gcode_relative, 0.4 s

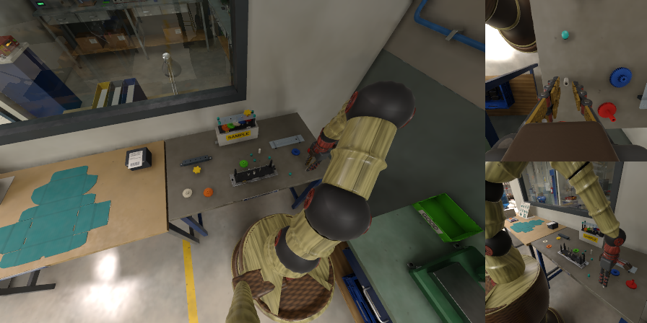R 397 -367 62, 0 0 -100, 100 -4 0, 28. Base. Camera 42 165 892, 51 -16 -84, -31 -95 0

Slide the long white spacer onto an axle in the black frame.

G91 G1 X0.6 Y-0.2 Z-20.0
